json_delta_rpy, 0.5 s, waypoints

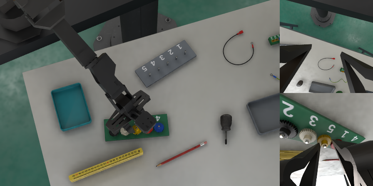R 588 -272 33, 35 14 -93, -36 93 1, 28. L 314 112 176, -5 1 -100, 5 100 0, 66. Camera 951 -413 1416, -31 13 -94, 42 91 -1

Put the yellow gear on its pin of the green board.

{"right": {"position": {"x": -1.0, "y": -0.7, "z": 10.3}, "rotation": {"roll": -0.3, "pitch": 0.7, "yaw": 0.2}, "grip": 0.81}, "left": {"rotation": {"roll": 0.1, "pitch": 0.1, "yaw": 0.0}}}
